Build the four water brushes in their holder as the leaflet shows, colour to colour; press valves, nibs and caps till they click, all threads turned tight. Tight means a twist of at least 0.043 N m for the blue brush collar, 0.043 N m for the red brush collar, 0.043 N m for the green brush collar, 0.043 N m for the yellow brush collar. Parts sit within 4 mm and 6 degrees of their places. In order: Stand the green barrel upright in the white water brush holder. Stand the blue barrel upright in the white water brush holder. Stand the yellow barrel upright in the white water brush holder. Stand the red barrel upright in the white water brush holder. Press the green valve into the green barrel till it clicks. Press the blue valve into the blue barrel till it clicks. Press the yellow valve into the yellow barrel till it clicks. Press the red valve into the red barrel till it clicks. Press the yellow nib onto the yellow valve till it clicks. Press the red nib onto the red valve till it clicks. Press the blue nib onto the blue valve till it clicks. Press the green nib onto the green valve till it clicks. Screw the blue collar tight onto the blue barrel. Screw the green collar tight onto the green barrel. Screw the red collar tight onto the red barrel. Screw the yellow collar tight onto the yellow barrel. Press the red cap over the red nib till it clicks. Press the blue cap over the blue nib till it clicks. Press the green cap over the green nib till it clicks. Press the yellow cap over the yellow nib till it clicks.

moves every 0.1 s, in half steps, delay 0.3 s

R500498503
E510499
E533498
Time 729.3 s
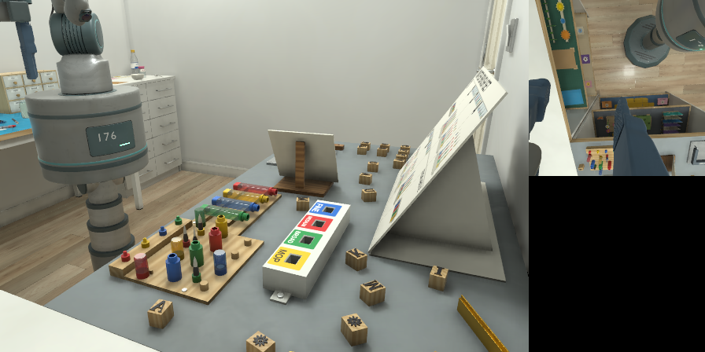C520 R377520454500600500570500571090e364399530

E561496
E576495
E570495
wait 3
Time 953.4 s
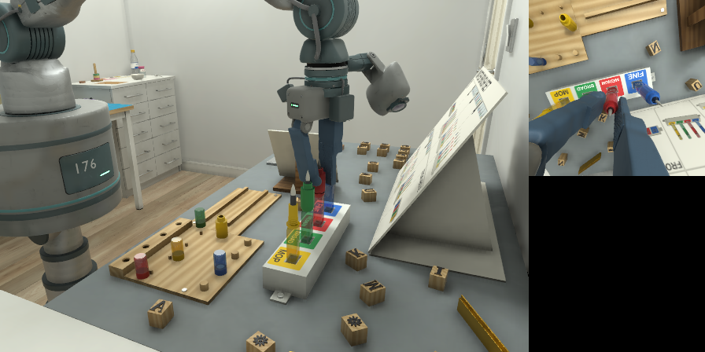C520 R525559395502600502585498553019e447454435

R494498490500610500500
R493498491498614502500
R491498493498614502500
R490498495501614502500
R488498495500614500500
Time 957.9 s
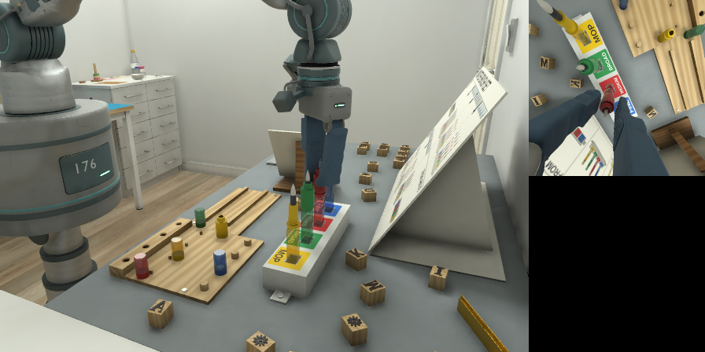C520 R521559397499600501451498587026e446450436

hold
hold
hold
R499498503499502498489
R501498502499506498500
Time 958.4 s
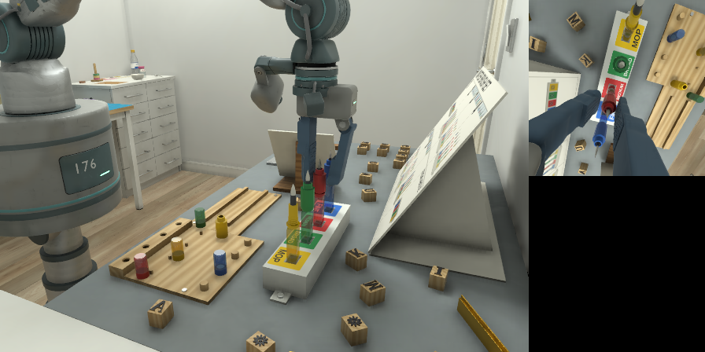C520 R520559396498600501409498542026e446450436

R502498504500528500500
R503498505500556500500
R504498507500584500500
R506498505500602500500
R507498504500612500494
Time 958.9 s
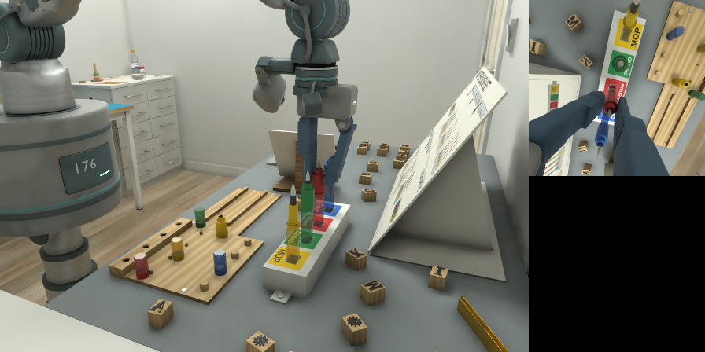C520 R520559396499600501413498549020e446450436

R508498503501616498500
R508498501501616498500
R507498497500614500500
R508498496500614500500
R506498492500614500500
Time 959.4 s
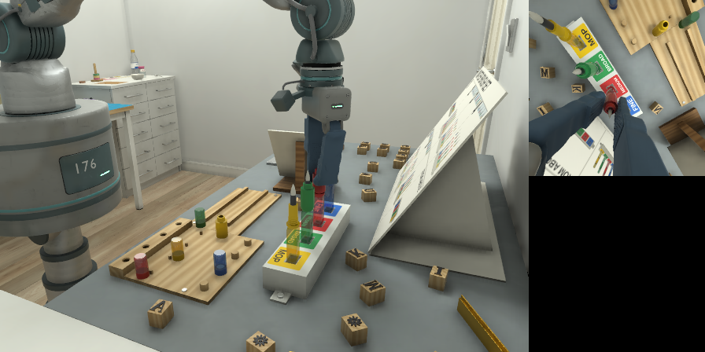C520 R522559397499600501483499598020e447452436

R503498492499614498500
R501498492500614497500
R499498492500614500500
R499498490500610500500
R498498493500584500500
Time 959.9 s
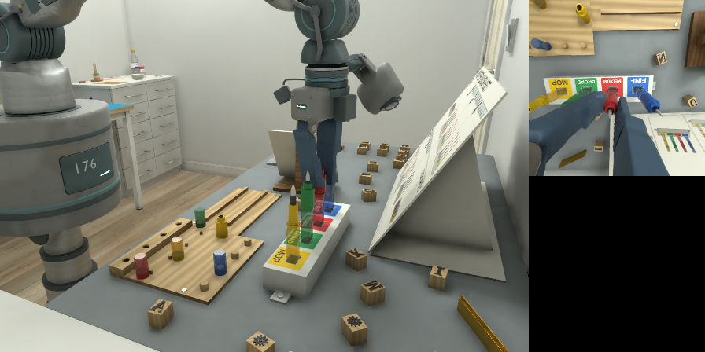C520 R525559395501600501575499567020e448454435

R496498496500556500500
R496498498498542500500
R496498498498538500500
R496498499500538500500
R495498497500542500500
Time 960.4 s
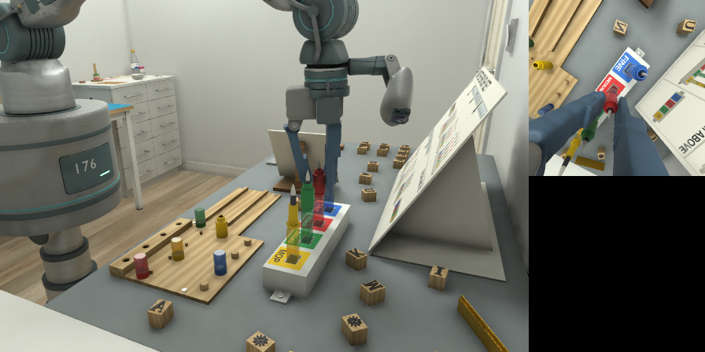C520 R525559393502600500600498491020e447454434

R494498496500568500500
R491498495500594500500
R489498497500610500500
R487498498500614500500
R487498500500614500500
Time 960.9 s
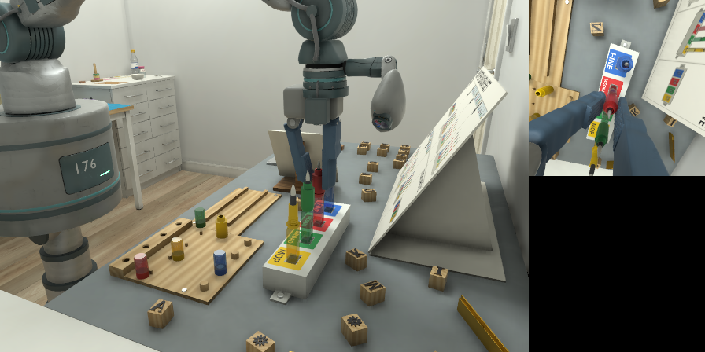C520 R524560392502600499583498444020e447453434

R487498500500612500500
R489498503500598500500
R490498504500580502500
R492498503500546502500
R496498501500518502500
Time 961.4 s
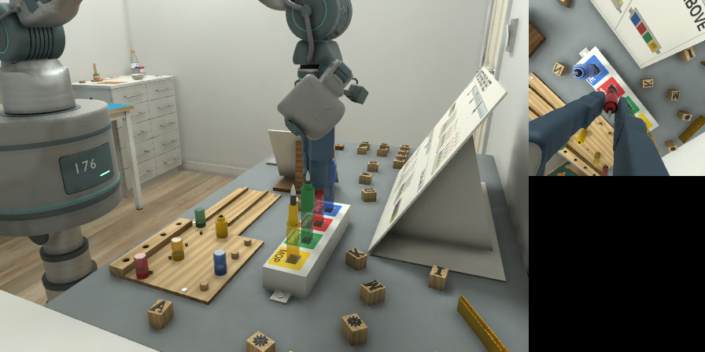C520 R521560391501600498498498400020e446451434

hold
hold
R496498501498498501510
R497498499498494501506
R499498496498480501500
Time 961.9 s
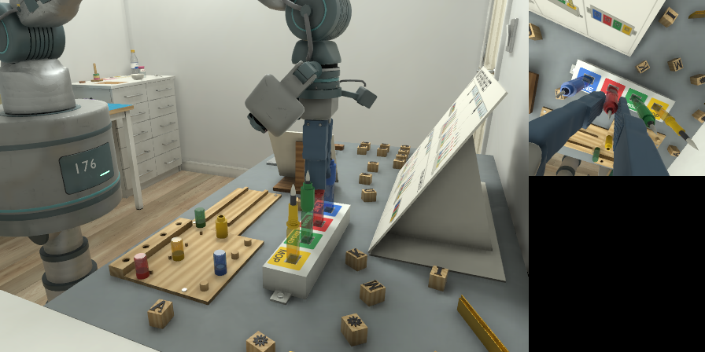C520 R521560392500600498470498405020e446452434

R501496496500460500500
R505496496499430498500
R510496498500402498500
R512496501498388500500
R512496504498384500500
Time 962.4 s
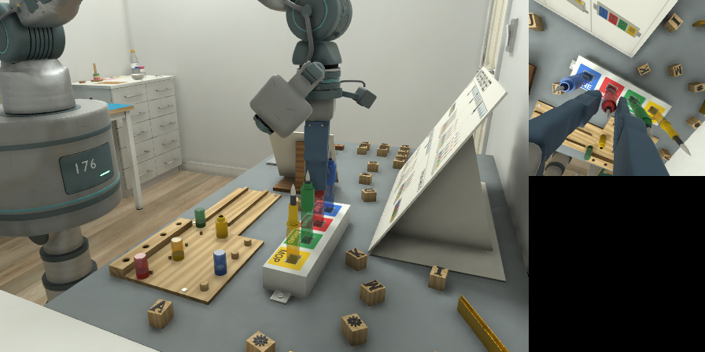C520 R521560391500600498490498401026e446452434

R510498508498384499500
R508498510500384500500
R507498513500386500500
R506498513500386500500
R502498514500384500500
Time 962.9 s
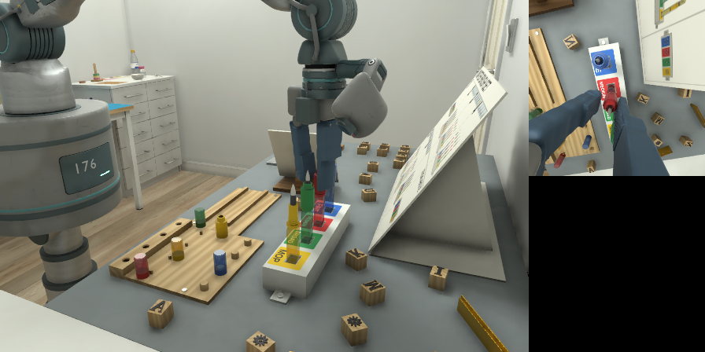C520 R524560391501600498571498429026e447454434

R499496516500384500500
R496496516500384498500
R495496515500386498500
R491498511500386500500
R490498510499384502500
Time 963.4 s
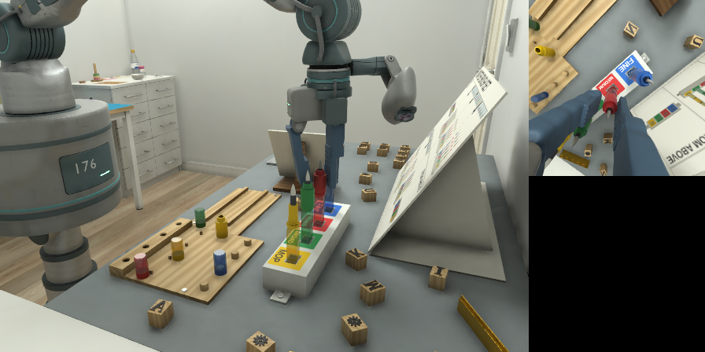C520 R526560394501600500594499533026e448454435

R487498509500384500500
R486496508500386500500
R484496503500386500500
R484496502498384500500
R484498499500384500500
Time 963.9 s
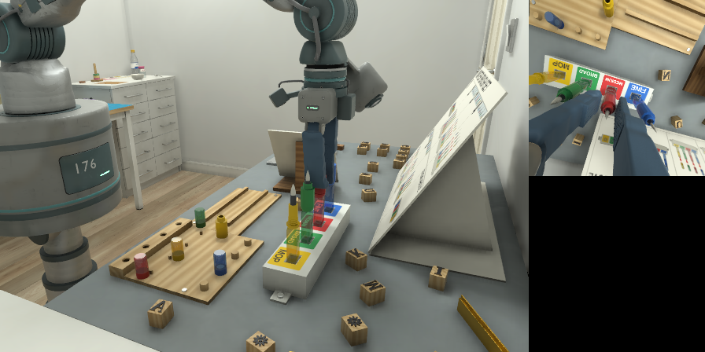C520 R524560397500600501530499595026e447453436

R486498498500386500500
R489498494499396502500
R492496494499412502500
R496496495498448501500
R497498499500480500500
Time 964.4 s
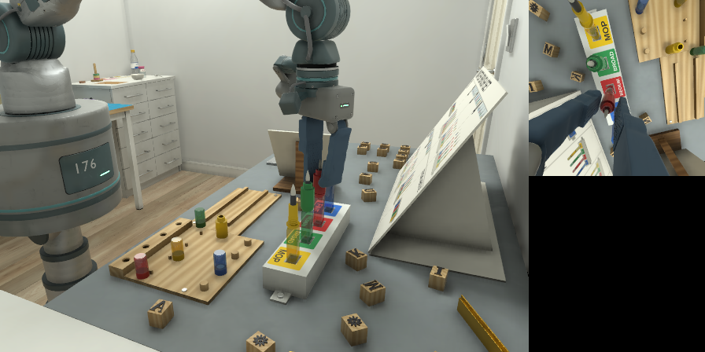C520 R520560397499600501428499569026e446450436

hold
hold
R498498501500502500490
R498498501500506500500
R501498502500528500500
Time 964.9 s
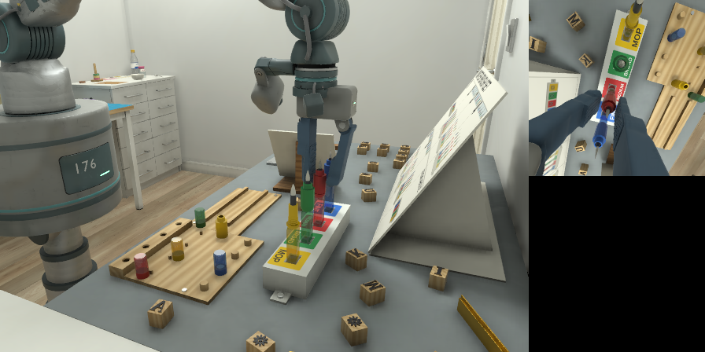C520 R520560396498600500410498543026e446450436

R503498505500556500500
R506498506500584500500
R506498505500604500493
R509498503501612499504
R508498502501614498500
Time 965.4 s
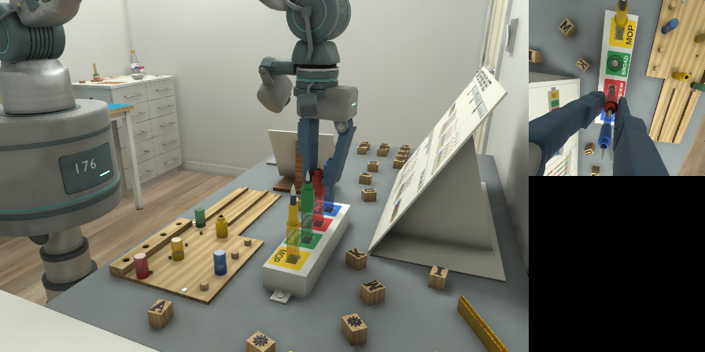C520 R521560396498600501424498565020e447451436

R509498499501614498500
R508498497500614500500
R508498496500614500500
R505498495500614500500
R503498492499614498500
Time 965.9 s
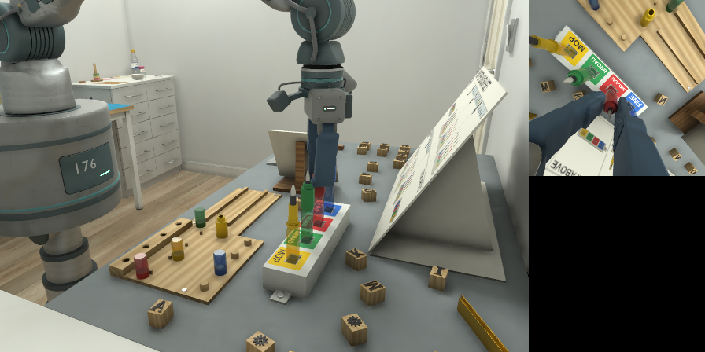C520 R523560396500600502503498600020e447452436

R501498492499614498500
R499498492500614500500
R498498490500614500500
R497498491500614500500
R493498491500614502500
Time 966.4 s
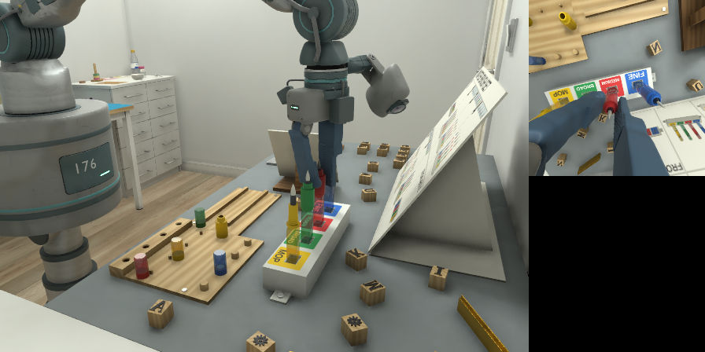C520 R525560395502600501587498550020e447454435

R491498493500614502500
R489498493500614500500
R488498495500614500500
R487498498500614500500
R488498499499606502500
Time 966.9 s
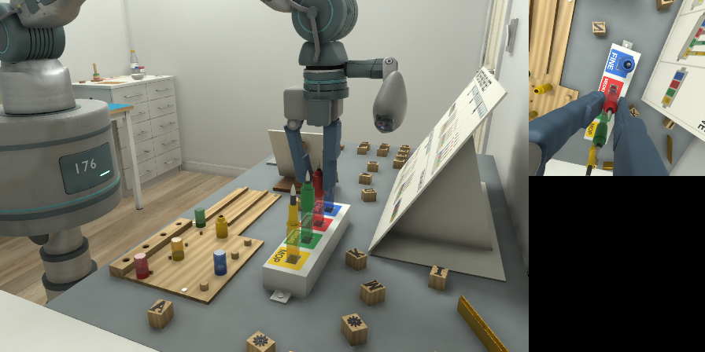C520 R524560392502600500583498444020e447453434

R488498501499594502500
R491498502500580500500
R492498503500568500500
R492498504500554500500
R494498503500540500500
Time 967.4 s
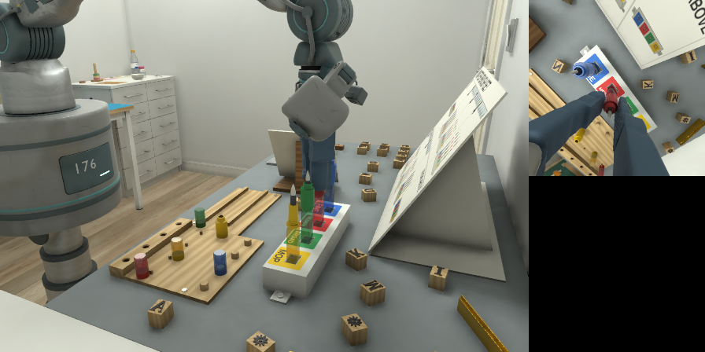C520 R522560391500600498506498400020e446452434

R497498503500522500500
hold
R498496501500502500500
hold
R498496501500502500510
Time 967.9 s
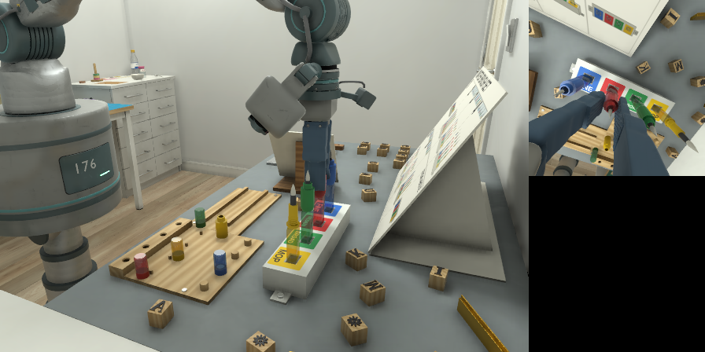C520 R521560392500600498471498404020e446452434

R498496501500502500506
hold
hold
hold
hold
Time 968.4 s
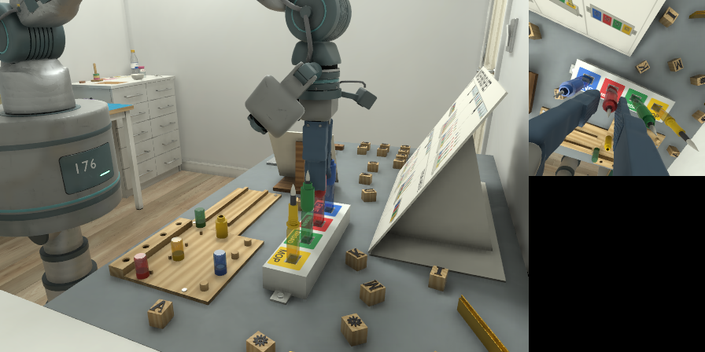C520 R521560391500600498470498405030e446452434

R498496501
R498480501
R496460501
R496436499
R494426500500496500500
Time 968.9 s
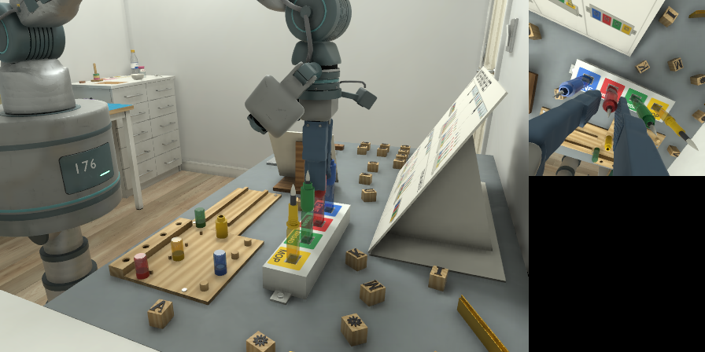C520 R521560391500600498470498405026e446452434

R488442502500478500500
R478472505500456500500
R467500509501428502500
R459508511498408502500
R452514514500396502500
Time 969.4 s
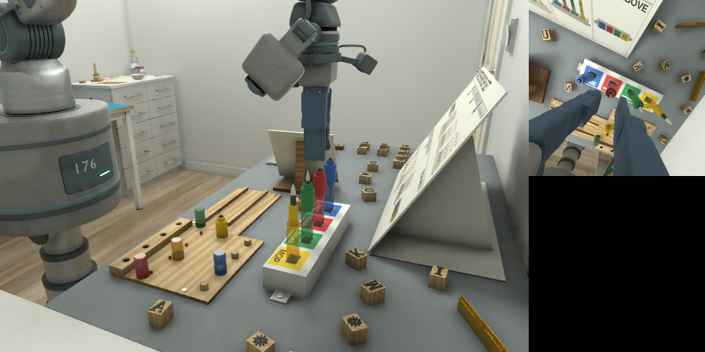C520 R519546391500600498480498402026e442443436

R450512513500394500500
R451512513500392500500
R453512514499392502500
R453514515500392503500
R450514514501394502500
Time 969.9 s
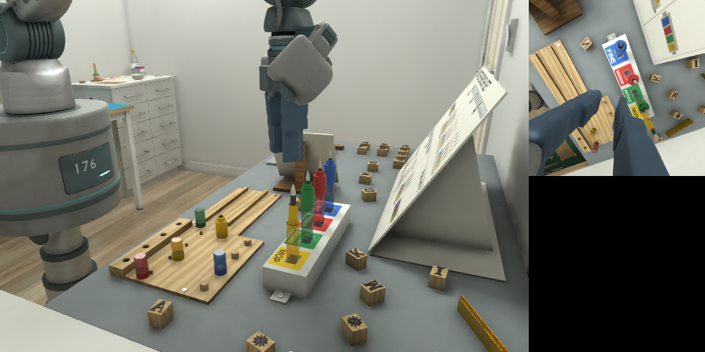C520 R510549394500600499551499414026e438437437

R450512512501394502500
R449512512500394500500
R453512514500392500500
R452514513500392500500
R452518513499394502500
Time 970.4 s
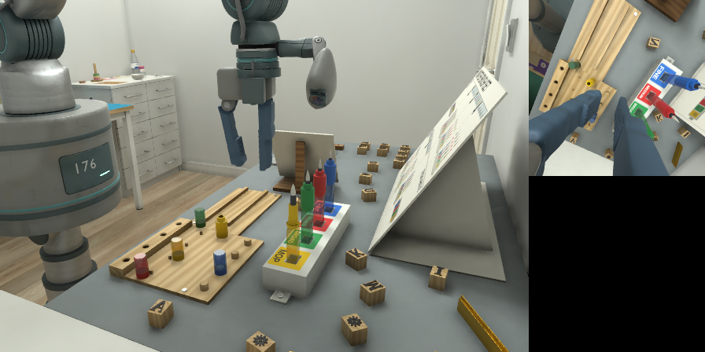C520 R497553397500600499600500492026e432430438

R452528513501398503500
R463550511502418501500
R472568508500442500500
R484564505500470500500
R495542503500488500500
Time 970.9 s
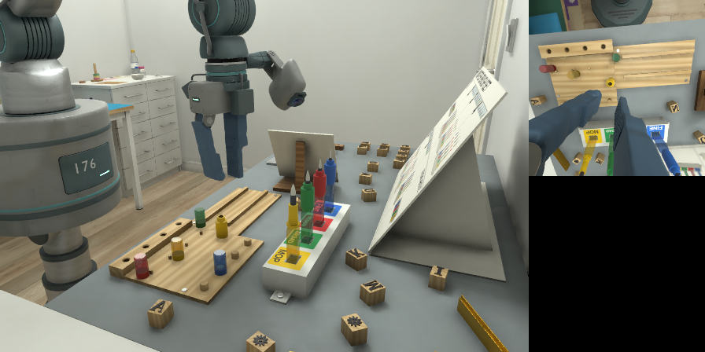C520 R486558400500600499565501576026e428426438

R499518503
hold
hold
hold
R500504500
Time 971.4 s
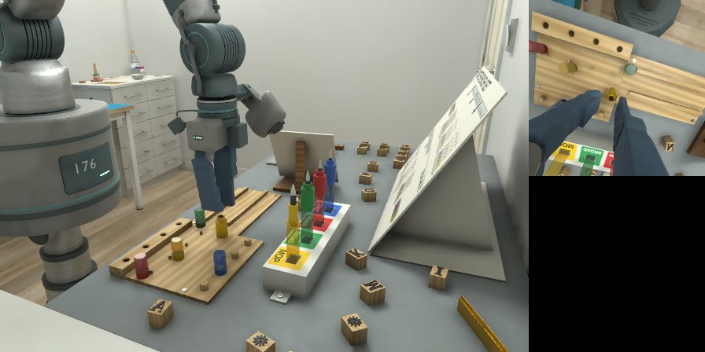C520 R482571401500600500541500591026e432432435

R501512502
R501526502
R499532503
R498536501
R497532499500500500500
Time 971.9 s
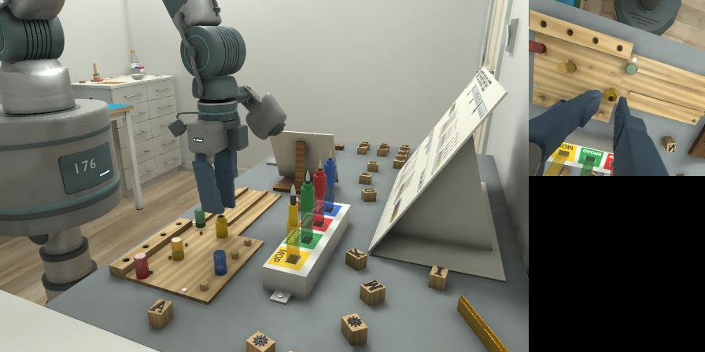C520 R483573401500600500542500591026e433434434

R497520499
R497508499
R498500501
hold
hold
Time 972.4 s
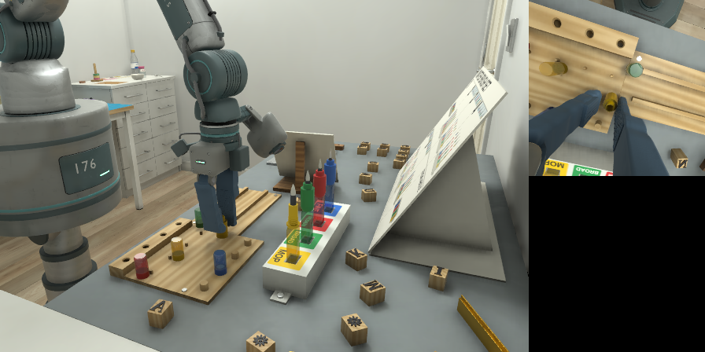C520 R482581401500600500542500591026e436438432

R499498503500500500490
hold
hold
hold
hold
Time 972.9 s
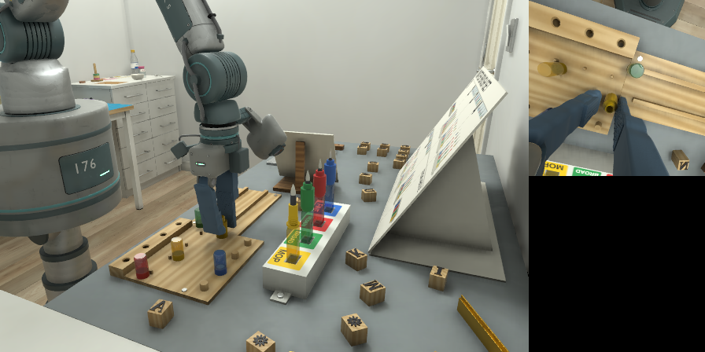C520 R482581401500600500542500591026e436439432

R498498501500500500494
R498488501
R498474501
R498448501
R499420503
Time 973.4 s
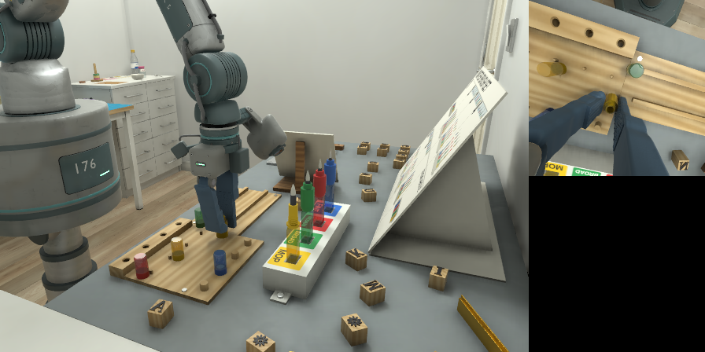C520 R482581401500600500542500591020e436439432

R504398498500486500500
R508388489500466500500
R516398478498438501500
R524416466499412503500
R528444459500396502500
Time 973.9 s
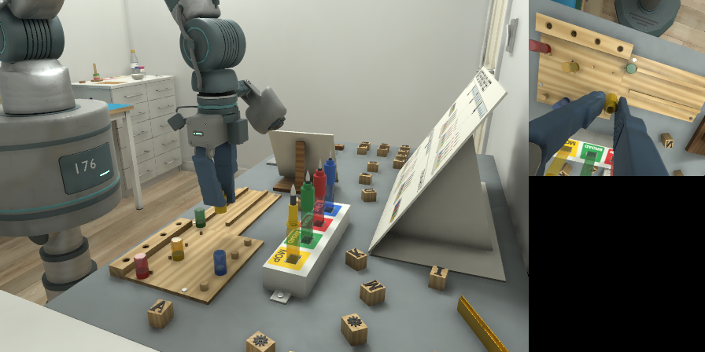C520 R483564400500600500536500593020e428427437

R531468453500392502500
R530482452500390502500
R530486452497390501500
R533486450498390499500
R533484449500390500500
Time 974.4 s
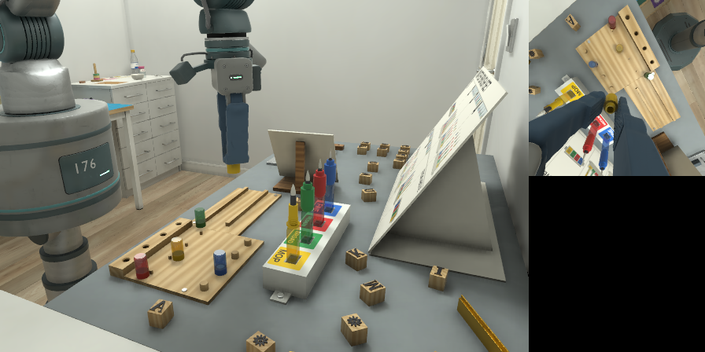C520 R489548391500600500465500594020e426426436

R535484447498390501500
R536484445498390501500
R538486447498390500500
R539486448498392500500
R532490458498412500500
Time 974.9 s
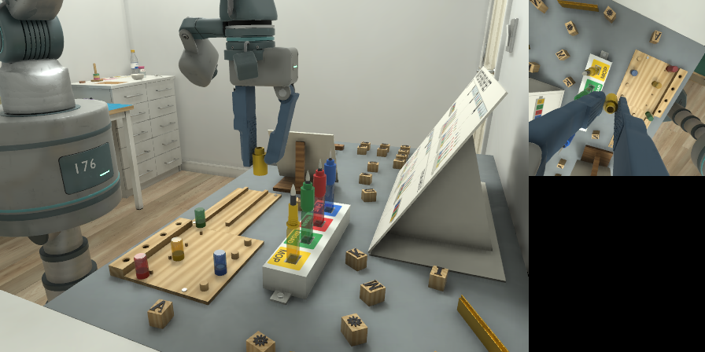C520 R498545378499600500403499523020e431435429

R522500474498442499500
R511516488498470499500
R502536497500488500500
R499542502
R499534502
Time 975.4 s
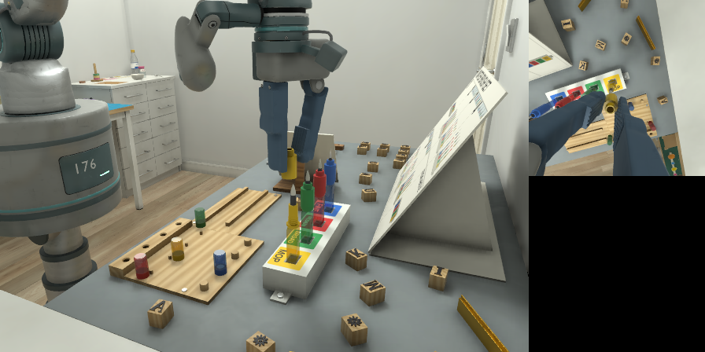C520 R507543366499600499416498446020e436448423

R498516503
R498504503
hold
hold
hold
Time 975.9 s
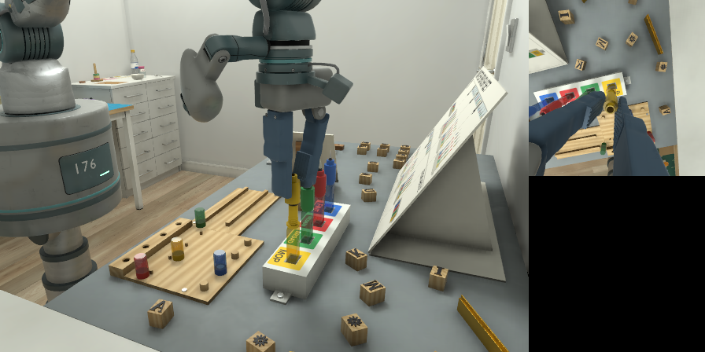C520 R507552365498600499419498441020e438453421

hold
hold
hold
R499496504
hold
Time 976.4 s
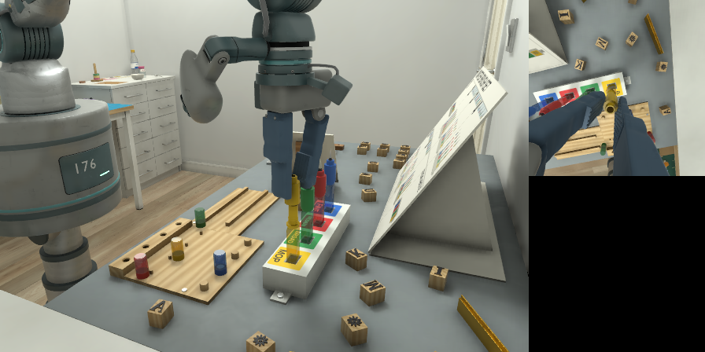C520 R507552365499600499419498441020e438453421

hold
R498498503
hold
R499498504498500499500
R500498507
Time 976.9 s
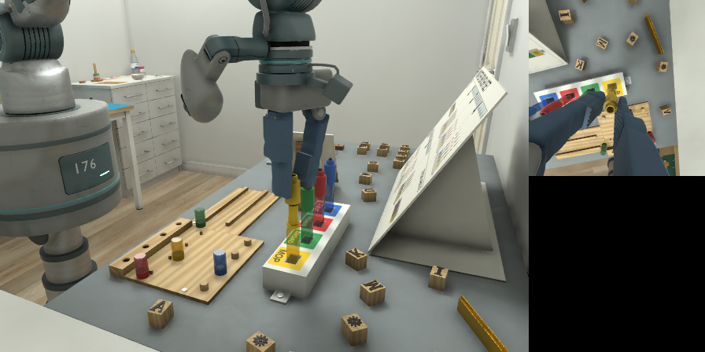C520 R507551365499600499419498441020e438452422

R500502507
R498506506
R498510503
R499510502
R499510502
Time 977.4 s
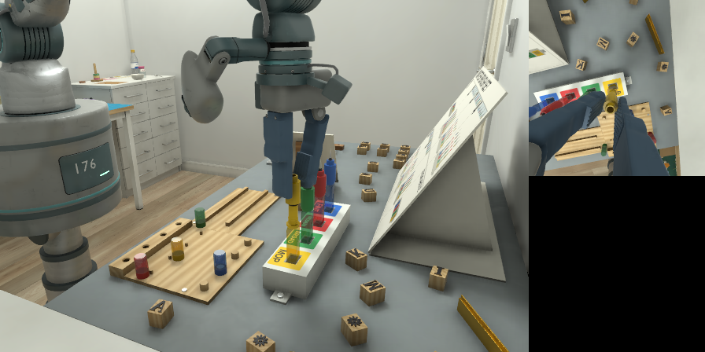C520 R507552366499600498419498441020e438452422

R499508502
R498508503
R498510503
R498510503
R498510503
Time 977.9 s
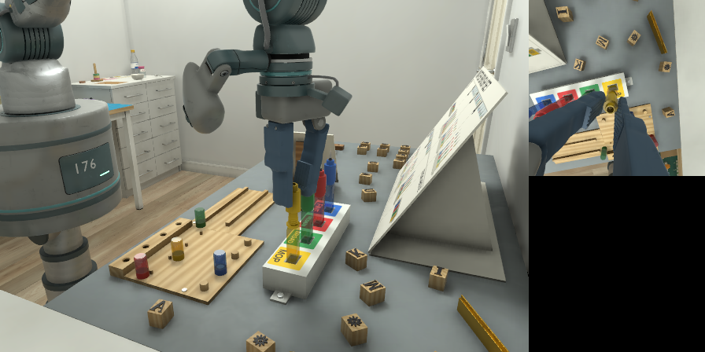C520 R507555366499600499419498441020e439454422

R498510503
R499510502
R498496503
R498496503
hold
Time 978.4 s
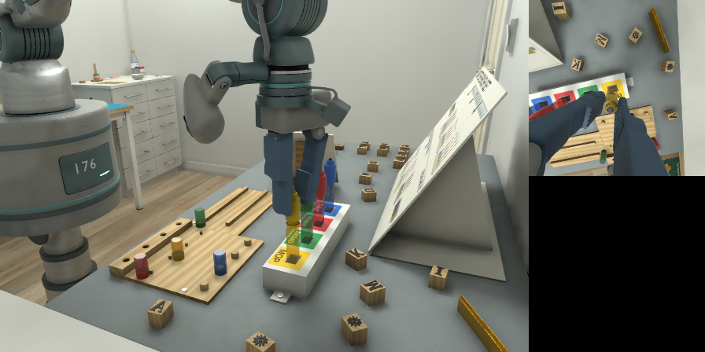C520 R507558366499600499419498441020e439455421

hold
hold
hold
R498498503500526500500
R498498506500556500500
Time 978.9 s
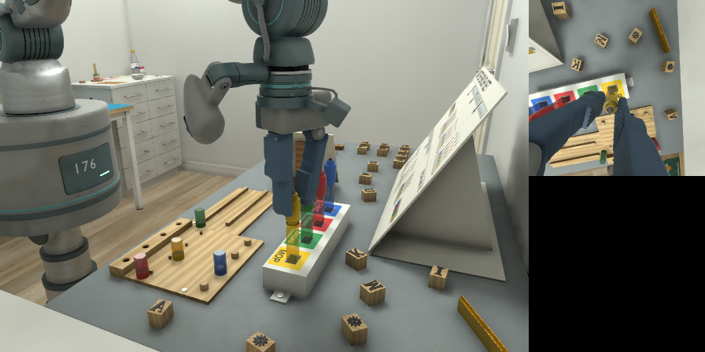C520 R507558366499600499419498441020e439455421

R496498510500586500500
R497498512500604500500
R498498514500612500500
R501498512502614500500
R504498512502614500500
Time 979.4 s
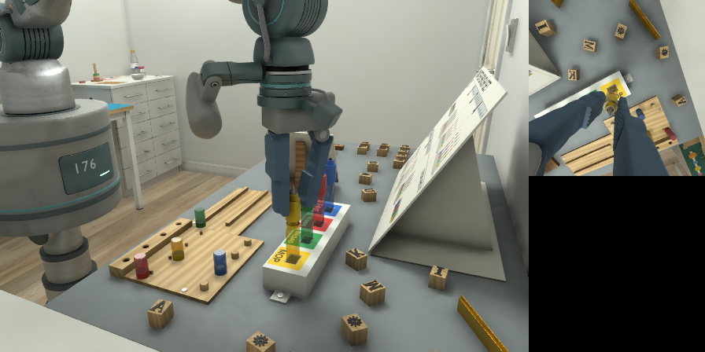C520 R507558366499600499404498472020e439455421

R504498511502616499500
R506498510500616500500
R508498509501614501500
R508498506503614500500
R509498504501614498500
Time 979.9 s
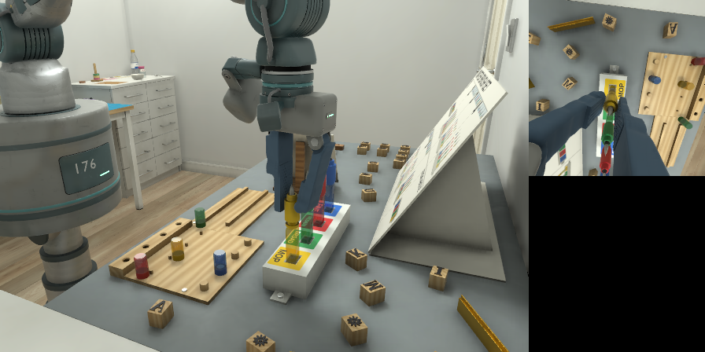C520 R508558369499600500425499567020e440454422

R508498502500616498500
R508498500500616500500
R507498496500614500500
R505498496499610498500
R502498496501584497500
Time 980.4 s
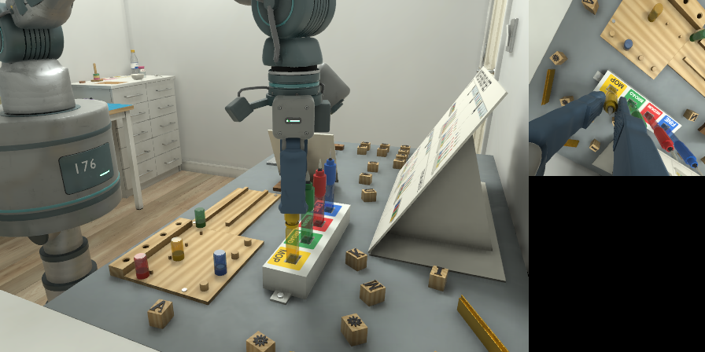C520 R511558369500600501518499598020e441456422

R500498497501556499500
R501498498500542500500
R500498500500538500500
R500498500498538499500
R498498499498542499500
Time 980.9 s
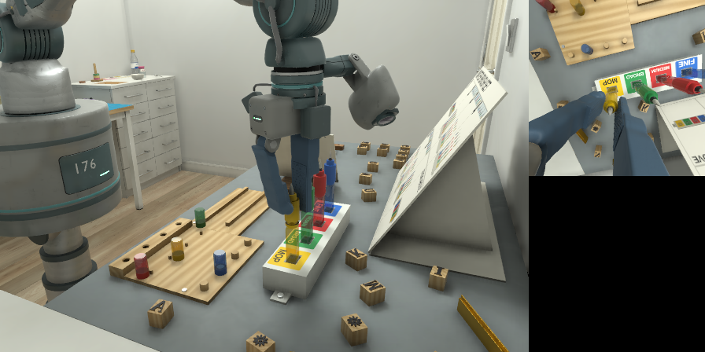C520 R512558368501600502584498555020e441458421

R499498497500568500500
R498498493500596500500
R495500491500610500500
R493500492500614500500
R492498494500614500500
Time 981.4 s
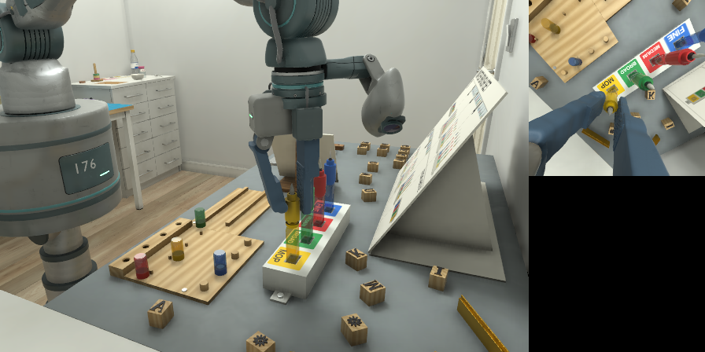C520 R512558367502600501599498515020e441458421

R491498496500614500500
R489498499500614500500
R487498500500616500500
R487498502500616500500
R489500503501612502500
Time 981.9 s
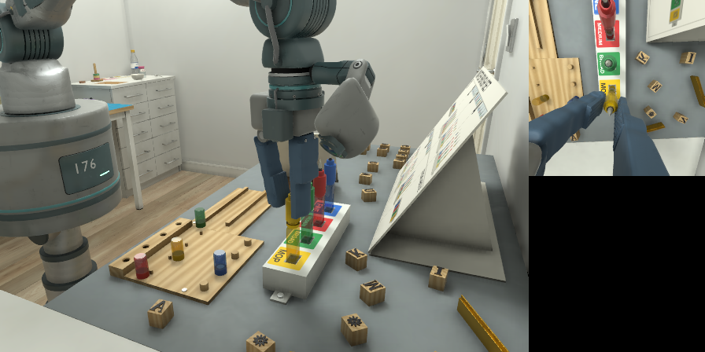C520 R511558364502600499559498419020e440457420

R490498505502598502500
R491498505500580502500
R493498506500546500500
R497498503500518500500
hold
